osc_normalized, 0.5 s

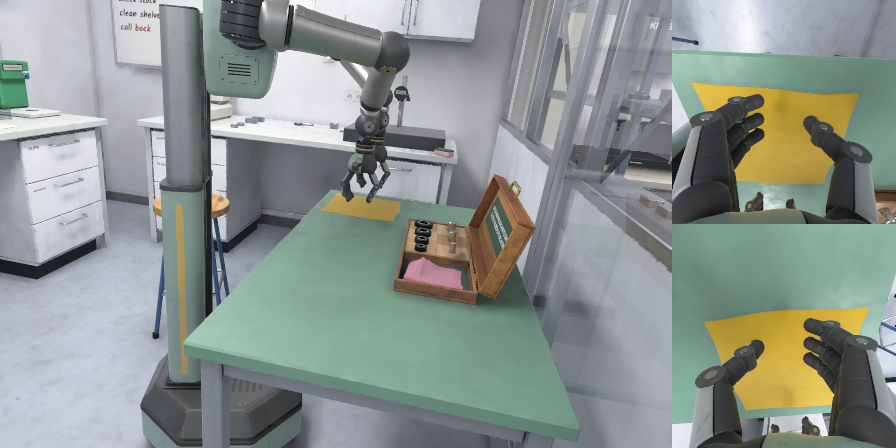R 422 62 64, -1 0 -100, -94 35 1, 46, tips 0 -33 145, 23 31 147, 0 31 146, -23 31 146. L 496 254 64, 0 -1 -100, 94 -35 1, 46, tips 0 32 145, 23 -31 147, 0 -31 146, -23 -31 147. Base. Camera 183 -1344 465, 11 94 -33, 99 -9 8

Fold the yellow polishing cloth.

[-0.013, 0.002, -0.235, 0.007, -0.012, 0.027, 0.27, 0.000, 0.000, 0.000, 0.000, 0.000, 0.000, 0.000, 0.000, 0.000, 0.000, 0.000, 0.000, -0.065, 0.003, -0.240, 0.010, -0.003, 0.014, 0.27, 0.000, 0.000, 0.000, 0.000, 0.000, 0.000, 0.000, 0.000, 0.000, 0.000, 0.000, 0.000, 0.000, 0.000, 0.000]
